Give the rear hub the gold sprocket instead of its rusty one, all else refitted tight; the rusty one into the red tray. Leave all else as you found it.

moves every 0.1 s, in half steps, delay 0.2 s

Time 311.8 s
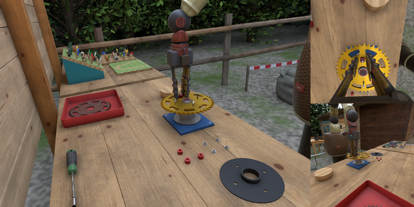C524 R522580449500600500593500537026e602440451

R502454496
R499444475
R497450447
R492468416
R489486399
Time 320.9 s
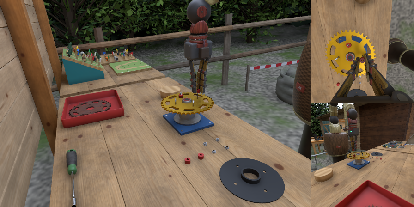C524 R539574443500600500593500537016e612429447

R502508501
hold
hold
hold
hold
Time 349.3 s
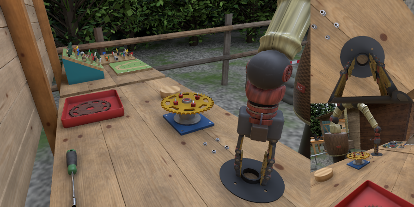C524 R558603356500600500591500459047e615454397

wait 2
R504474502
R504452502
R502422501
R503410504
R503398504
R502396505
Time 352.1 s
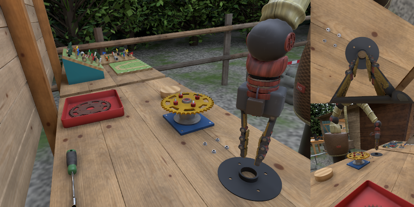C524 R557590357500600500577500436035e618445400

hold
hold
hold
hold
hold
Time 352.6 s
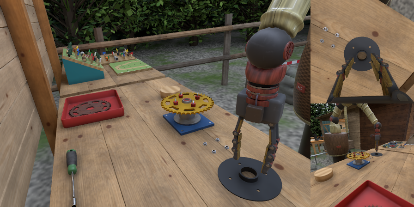C524 R558592357500600500577500436060e617446399

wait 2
R502514501
R502532501
R503546504
R499540502
R501530503
R503518504
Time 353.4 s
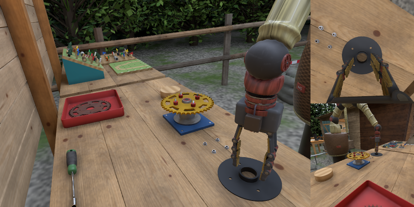C524 R557600357500600501577500436060e615452398

R504508502
hold
hold
R501496503497500501460
R501496503497500501460
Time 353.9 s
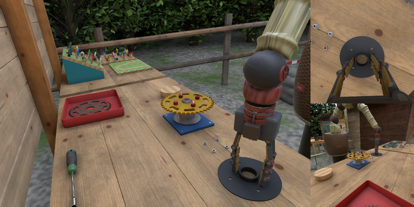C524 R557603357500600500577500436060e614454397

R503496504500500500460
hold
R502496501500500500460
R502496501500500500460
R502496501500500500490
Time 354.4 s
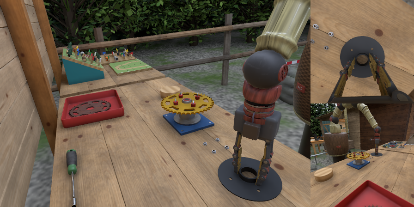C524 R557603357500600500577500436048e614454397

R504496502500500500490
R504496502499500502490
hold
hold
R501496503500500500500
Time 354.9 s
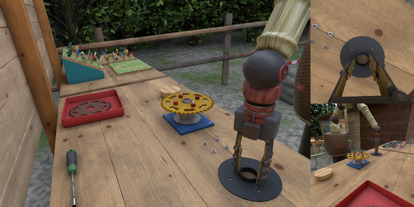C524 R557603357500600500577500436047e614453398

hold
hold
R504496502
hold
hold
hold
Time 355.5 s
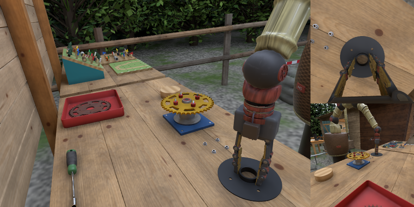C524 R557603357500600500577500436047e614454398

R502480501
R502460501
R502432501
R503416504
R503402504
R503396504
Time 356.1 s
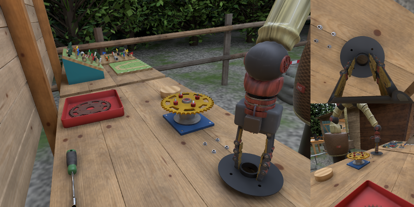C524 R557595357500600500577500436047e617446400

R499394506
R497400516
R485430546501496498500
R473464578501492498500
R466490599501490498500
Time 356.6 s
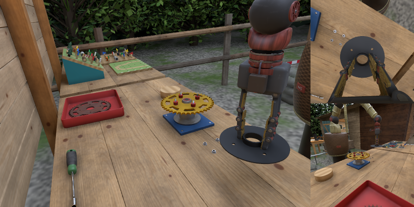C524 R557571359500600499577500436047e623431406

R462494602500490500500
R467498602502490501500
R467498600502490501500
R468496598501490503500
R466494599501492503500
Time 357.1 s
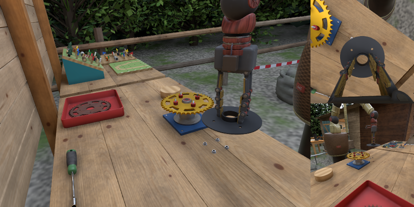C524 R548569383501600499582499443047e618428418

R467496600502492501500
R466496599502492501500
R466498599502490501500
R466496599502490501500
R467496600502490501500
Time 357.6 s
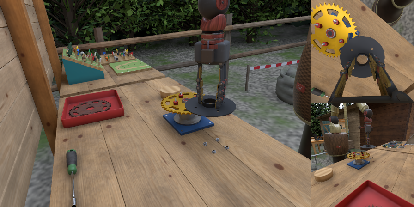C524 R539569407500600499586500450047e614428431

R467494595502492501500
R471496588500492500500
R475498579500492500500
R480504564502494501500
R484508548502496501500
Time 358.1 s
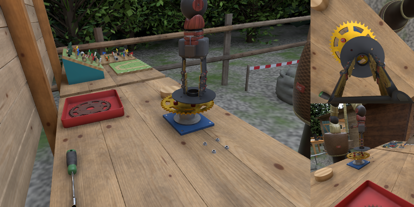C524 R530569430501600499590499457047e609430442

R493516528
R499516511
R502510501
hold
hold
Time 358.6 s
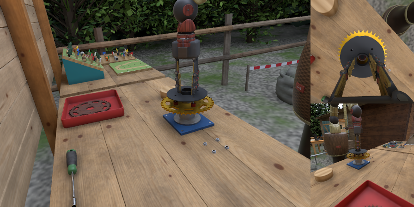C524 R527573439500600500591500459047e607434445

hold
hold
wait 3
R502500501
R502504501
R502506501
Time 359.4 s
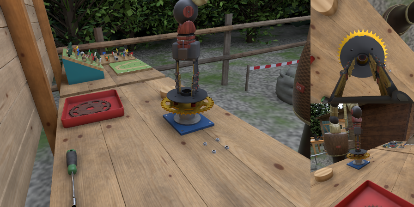C524 R527573438500600500591500459047e607434445

R502506501
R504506502
R504504502
R504500502
hold
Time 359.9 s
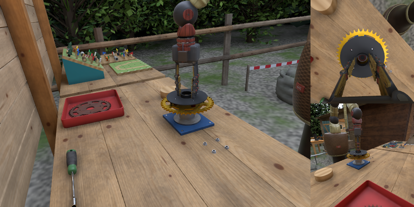C524 R527575438500600500591500459047e606435445

hold
R502500501
R502504501
R502506501
R503504504500500500513
R503502504
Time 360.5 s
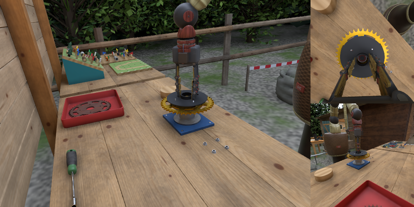C524 R527577438500600500591500459047e605436445

hold
hold
hold
hold
hold
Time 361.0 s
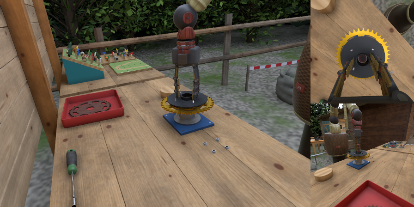C524 R527578438500600500591500459060e605437445

hold
R504492502
R504486502
R502484501
R502484501499498502500
R504474497499496502500
R505458489500490500500
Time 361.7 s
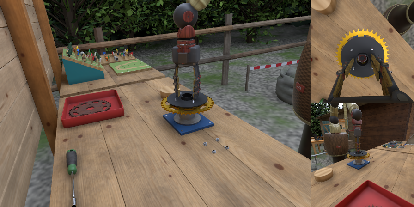C524 R527576438500600500591500459060e606435445

R512458461500472500500
R520472432500450500462
R526488408500432500500
R525494399500424500500
R526498395500420500500
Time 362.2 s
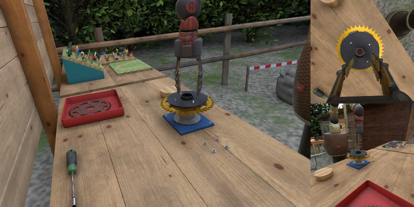C524 R529569429500600500599500483060e610431439

R525500397500420500500
R527510402500424500500
R525528412500432500500
R518554440498454499500
R510574469498476499500
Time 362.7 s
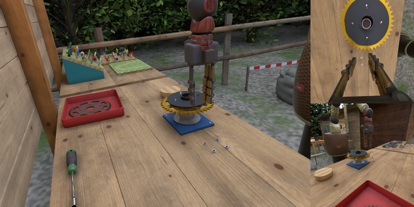C524 R535571403500600501588500548033e612433425

R503578493497492501500
R502570501
R503554504
R505544503
R504532502
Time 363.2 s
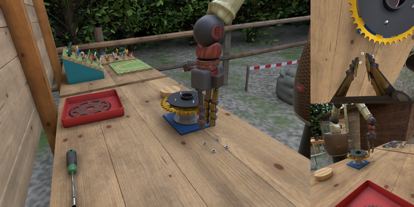C524 R537589396500600500578500562022e606444421

R502522501
R502510501
hold
hold
hold
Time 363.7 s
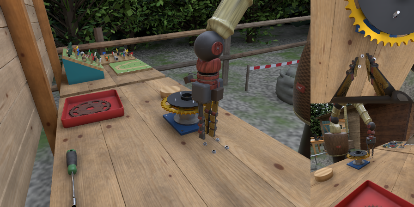C524 R537596396500600500578500562022e605448421

hold
hold
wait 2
R501510503
R501526503
R501534503
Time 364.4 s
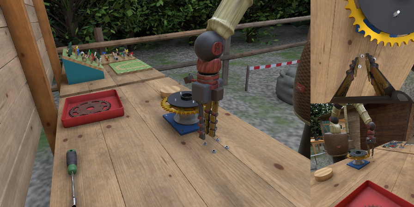C524 R537596396500600500579500562022e604448421

R502530501
R502520501
R504514502
hold
R504500502
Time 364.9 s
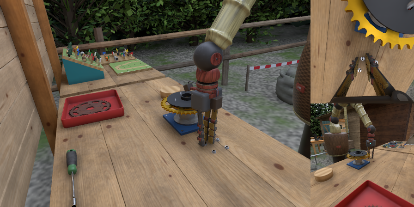C524 R537604396500600500579500562022e602454420

R502500501500500500484
hold
hold
hold
R502498501
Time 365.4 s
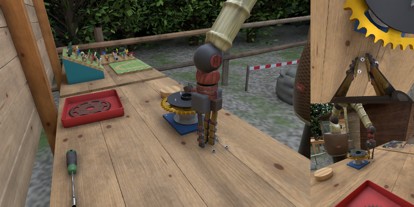C524 R537604396500600500578500562021e602455420

hold
hold
hold
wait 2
R505480503
R505458503
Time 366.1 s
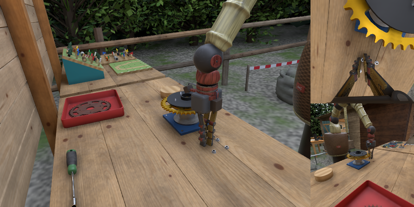C524 R536604396500600500579500562007e602454420

R501430503
R503416504
R503400504
R502392505500498500500
R502392519501492498500
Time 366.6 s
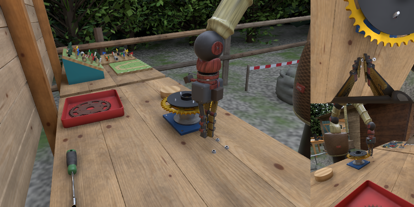C524 R537591396499600500579501562007e607443422

R505404540501482498500
R505434571501466498500
R506466598501454498500
R508490613501448498500
R506496612500448500500
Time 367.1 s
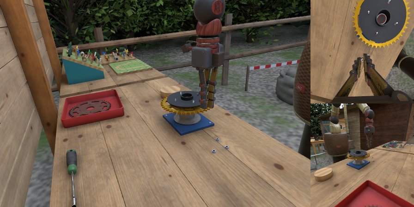C524 R537570403499600500570501571007e613430428

R510498605502450501500
R507498597502454501500
R508498584503460499500
R505500573503466499500
R504508555502474501500
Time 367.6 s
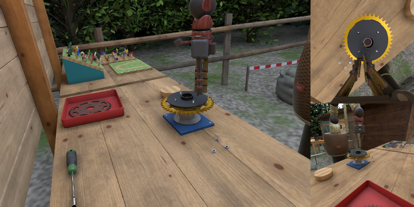C524 R538569432500600499531501595007e614426443

R504516542500480500500
R505520522
R502518510
hold
hold
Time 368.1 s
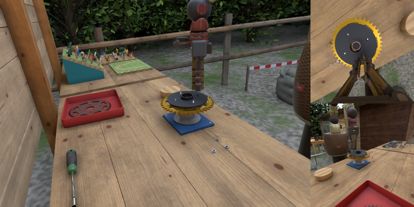C524 R539573443500600499513501599007e612428448

hold
hold
R504498502
hold
hold
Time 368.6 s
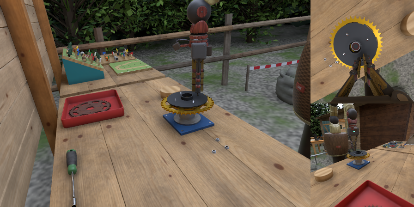C524 R539574442500600500514500599007e612428447

R504498502
R504498502
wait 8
R504494502
hold
hold
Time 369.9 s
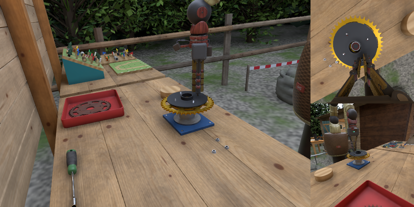C524 R539574442500600500514500599007e612428447

hold
R501500503
R502504505
R502506505
R503508504
R502508501
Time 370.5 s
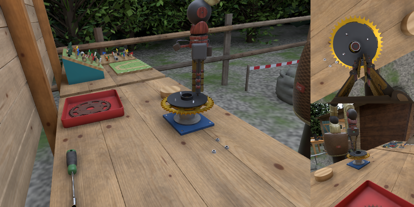C524 R539575443500600500514500599007e612429447

R502510501
hold
R502512501
hold
hold
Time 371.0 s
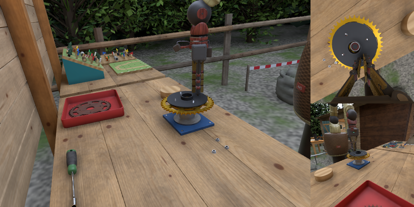C524 R539575443500600500514500599007e611430448

hold
hold
hold
R504502502
R505486503
hold
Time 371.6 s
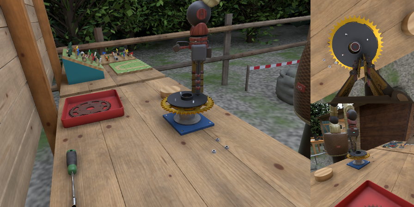C524 R539577443500600500514500599007e611430447

hold
R505488504
R503494504
R504506502
R500510500
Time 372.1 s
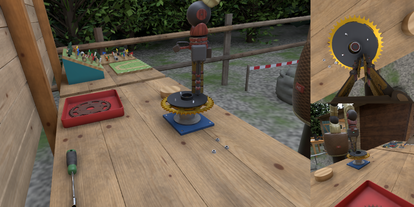C524 R539575443500600500514501599007e612429448

hold
hold
hold
hold
R502512501
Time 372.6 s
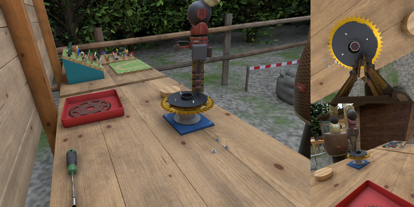C524 R539575443500600500514500599007e611430448

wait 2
R502502501
R502496501
R500494500
R500494500
R501496503
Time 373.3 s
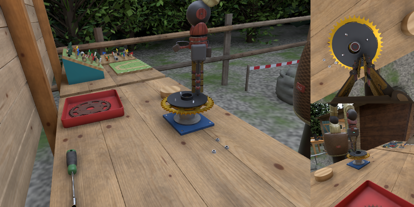C524 R539575443500600500514500599007e611429447

R503502504
R504508502
R504510502
hold
hold
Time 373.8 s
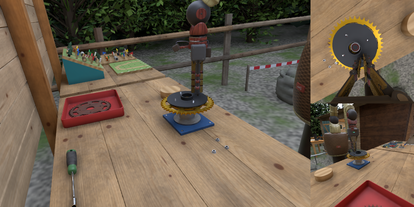C524 R538575443500600500514500599007e611430447

hold
hold
hold
R504502502
R505496503
R508494502
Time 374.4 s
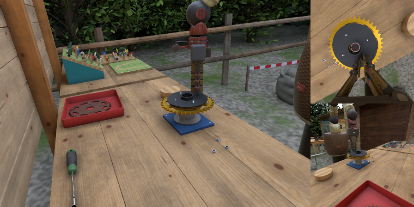C524 R538575443500600500514500599007e611430447

R511494501
R511498501
R508502502
R504508502
R501510503
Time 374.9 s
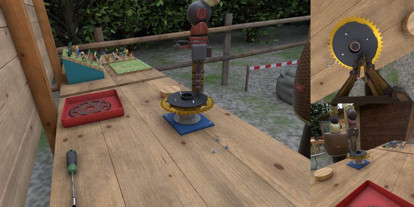C524 R539575443500600500514500599007e612429447

hold
hold
hold
hold
hold
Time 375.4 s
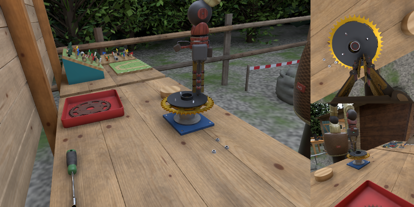C524 R539575443500600500514500599007e611429447

R503502504
R501496503
R500494500
R500494500
R503498499
R504502502
R504506502
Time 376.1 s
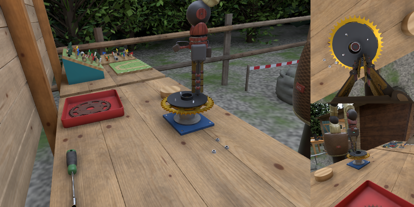C524 R539575443500600500514500599007e612429447

R502506501
R504504502
hold
hold
R504500502500546500500
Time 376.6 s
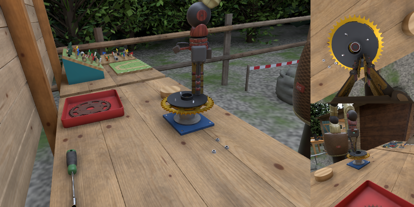C524 R539577443500600500514500599007e611430447

R503498504500592500500
R503498504500620500500
R503498504498622499500
R503498504497622501500
R503498504499622502500
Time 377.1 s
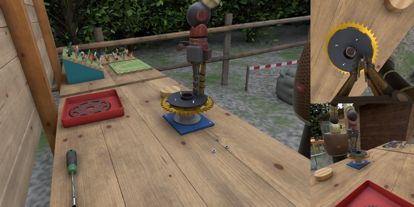C524 R539577443500600500568500574007e611430447

R503498504500622500500
R503498504500622500500
R503498504498620499500
R503498504498620499500
R503498504498622499500
